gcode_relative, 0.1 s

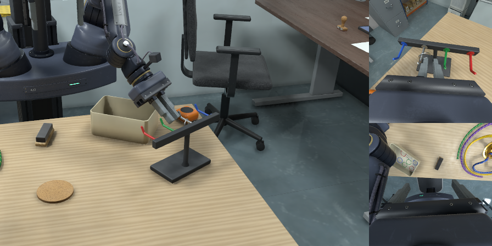R 443 -44 347, 0 0 -100, 0 -100 0, 110. L 676 188 136, 66 40 -64, 44 -89 -11, 13. Camera 1750 -354 782, -77 42 -48, 45 89 5

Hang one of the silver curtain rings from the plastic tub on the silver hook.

T2 G91 G1 X-8.5 Y-6.9 Z10.3
